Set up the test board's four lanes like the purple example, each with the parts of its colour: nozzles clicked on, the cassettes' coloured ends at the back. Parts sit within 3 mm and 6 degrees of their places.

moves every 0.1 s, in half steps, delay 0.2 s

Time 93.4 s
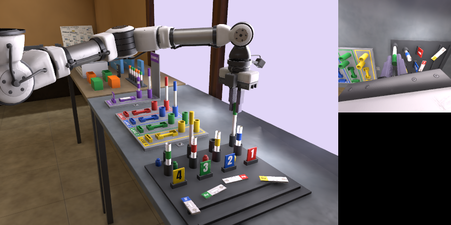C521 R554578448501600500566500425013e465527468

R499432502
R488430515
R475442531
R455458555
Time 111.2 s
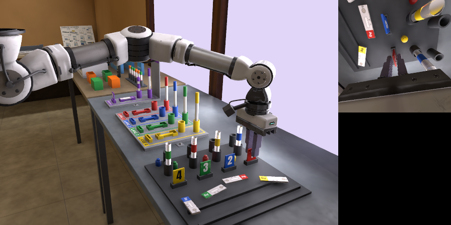C521 R562601421501600500456500590007e478527454

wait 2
R500488500
R500472500
R499444502500502500500
R496420505500504500500
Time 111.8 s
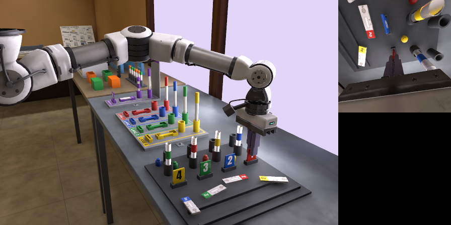C521 R562601421501600500456500590003e478527454

R487398510500510500500
R477388521500518500500
R460396536500528500500
R444414551499534502500
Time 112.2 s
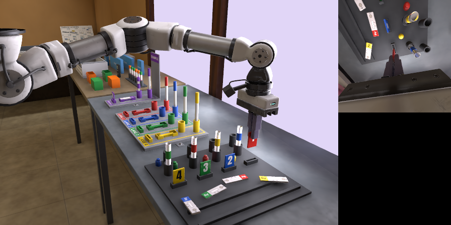C521 R561585422501600500459500591003e476519455

R428440562499538502500
R418464571500538500500
R410492576499538502500
R409508580499538502500
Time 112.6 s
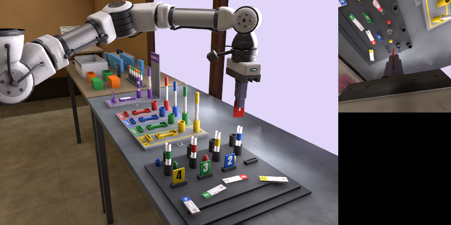C521 R550567432501600500481500598003e464509463

R409520580499538502500
R409524578500538500500
R409526578500538500500
R411526579499540502500
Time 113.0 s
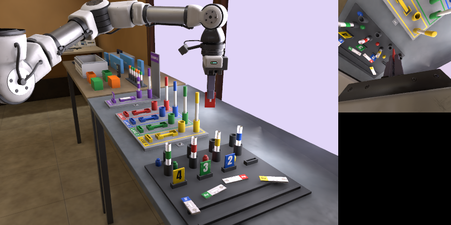C521 R531567448501600500509500600003e444509476

R412526577499540502500
R410526576500538500500
R409526578500538500500
R411526579500538500500
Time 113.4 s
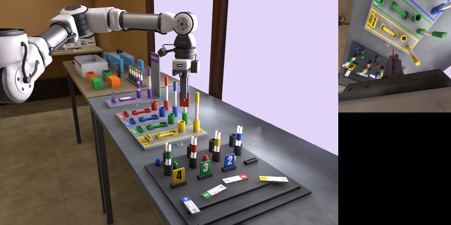C521 R512573464501600499537500593003e423513485

R411526579499540502500
R410526576499540502500
R409524578500538500500
R409524578500538500500
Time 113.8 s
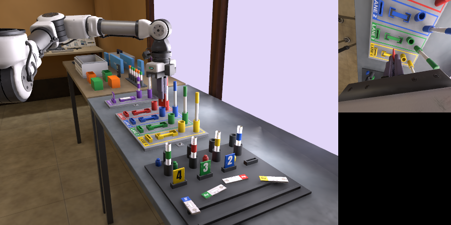C521 R494578481501600499561500579003e402518488

R411526579502538501500
R412526577502538501500
R415524574500530500500
R423524566500522500500
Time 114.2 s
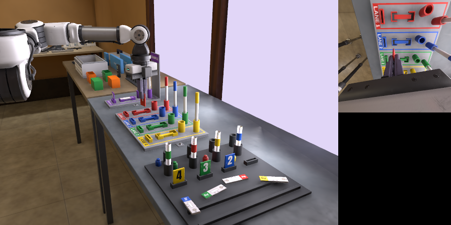C521 R475583497500600499580500560003e384524486

R444532551500512500500
R463538533502506501500
R483534517
R493522506
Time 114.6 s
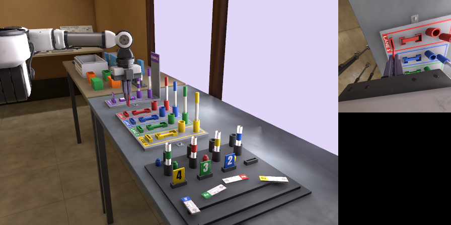C521 R459589511500600499589500545003e373528483

R500512500500500500500
hold
R500502500
hold
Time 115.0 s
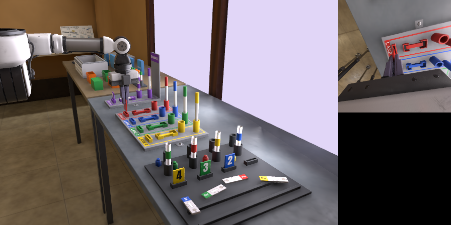C521 R457594513500600500590500544003e371531483

hold
R499502502
R500506504
R500512504502502501500
R501518503
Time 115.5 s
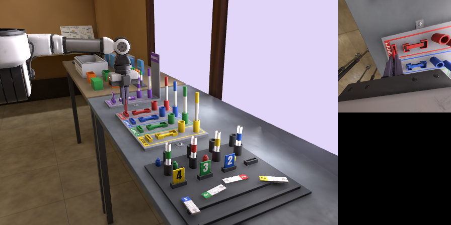C521 R456595514500600499590500544003e371531483

R499522502
R500522500
R500518500
R500510500
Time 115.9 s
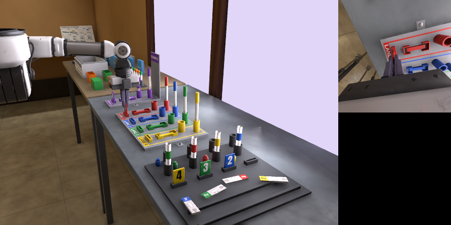C521 R456599514499600500590500544003e372532483

R500504500
hold
hold
R500502500500500500512
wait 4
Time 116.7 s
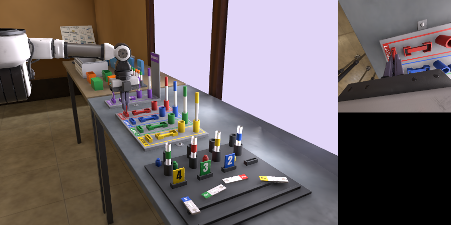C521 R456601514500600500590500544003e372534483

hold
hold
hold
hold
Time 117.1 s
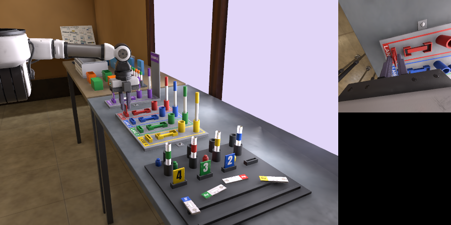C521 R456601514500600500590500544015e372534483

hold
hold
hold
hold
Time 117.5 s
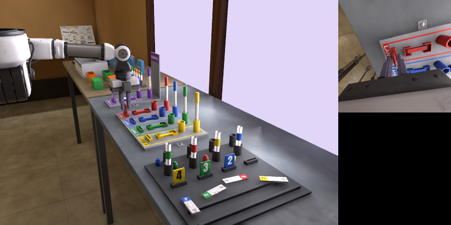C521 R456601514500600500590500544015e372534483

hold
hold
hold
hold
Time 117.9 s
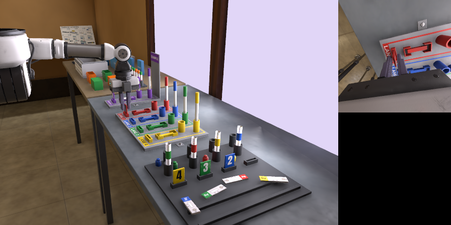C521 R456601514500600500590500544015e372534483

hold
R500486500
R500470500500500500505
R503446497500498500500
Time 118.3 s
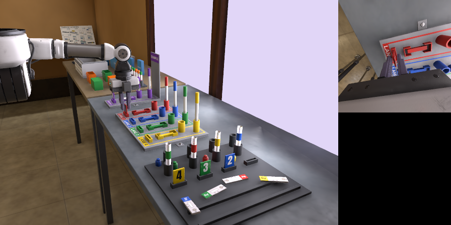C521 R456601514500600500590500544015e372534483

R509430488500496500500
R529426464500490500500
R552436439500482500500
R569454422500472500500
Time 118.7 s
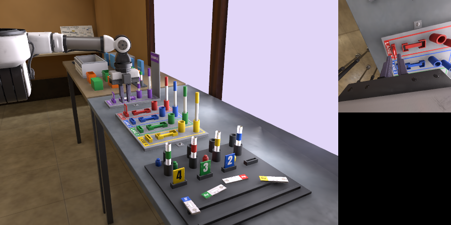C521 R457591513500600500589500545015e372529483

R575472413500464500500
R578484410500458500500
R575490411500458500500
R575494413498458499500
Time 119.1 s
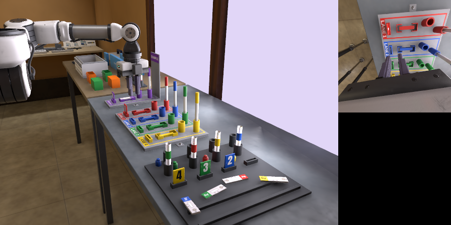C521 R470580498500600501580500561020e380521484

R575496413498458499500
R575496411500456500500
R575494411500456500500
R575494411500458500500
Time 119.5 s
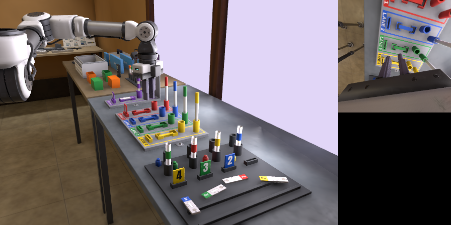C521 R486579480500600500558500582020e395517487

R575496413500458500500
R577496414500458500500
R577494414501458498500
R575496411501458498500
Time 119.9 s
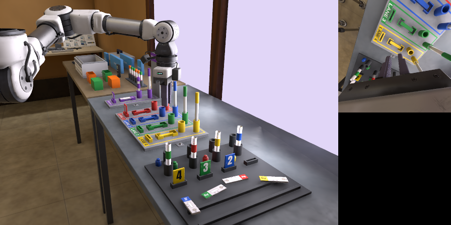C521 R502578461499600501530500595020e415512486

R575496413500458500500e598496470
R575498411500458500500e599524472
R575504411500458500500e597526465
R575512413501458498500e595516455
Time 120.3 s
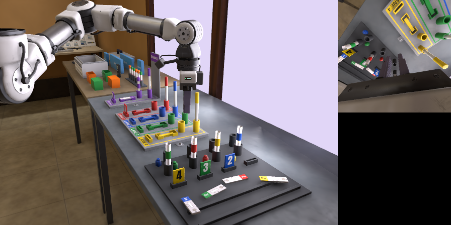C521 R518577443499600501500499600020e436509480

R574518415501458498500
R571532418500462500500
R563546426500470500500
R546556447501482498500
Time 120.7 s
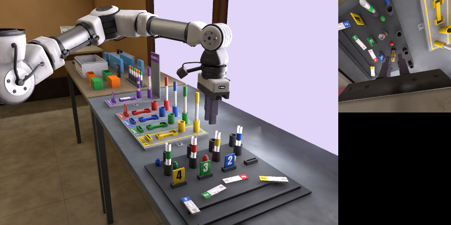C521 R533579424499600501470499596020e456513471

R527558470499490497500
R511544489
R504528495
R500514500
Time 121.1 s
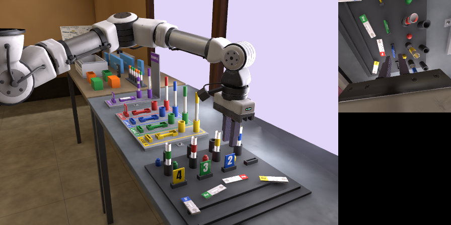C521 R543589413499600500456499590020e469518462

hold
hold
R500500500
hold
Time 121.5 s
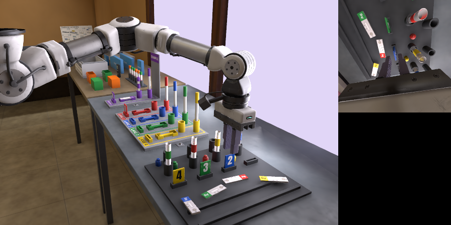C521 R544593412500600500455500590020e469521462

hold
R500508500
R500518500
R502528501
R502534501
R500528500
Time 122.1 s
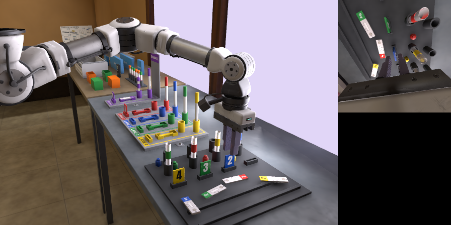C521 R544595412500600500456500590020e469521462

R498518499
R500508500
hold
hold
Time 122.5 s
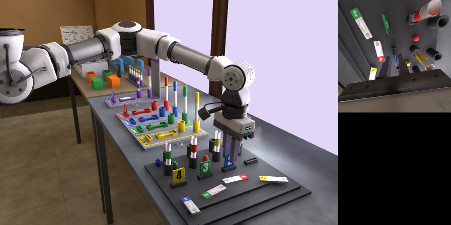C521 R544601412500600500456500590020e470524462

R500500500500500500480
hold
hold
hold
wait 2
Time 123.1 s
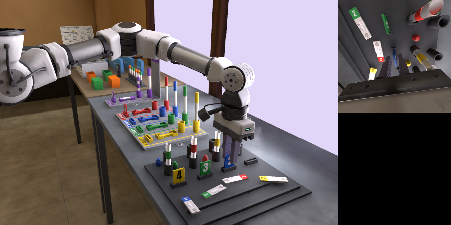C521 R544601412500600500456500590014e470524462

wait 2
R500490500
R500474500
R497446501500502500500
R496422505500506500500
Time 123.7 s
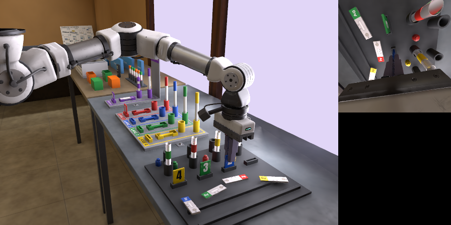C521 R544601412500600500456500590003e470524462

R488404515502514501500
R475400525500524500500
R461414540500532500500
R448436557499538502500
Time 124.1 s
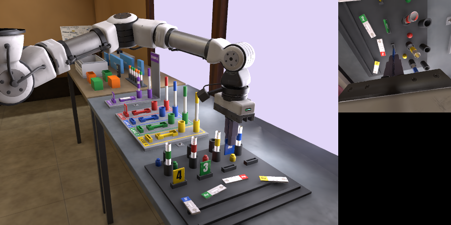C521 R543586414500600500460500592003e467517463

R434462571499542502500
R424484580499546502500
R420504585500548500500
R420518585500548500500
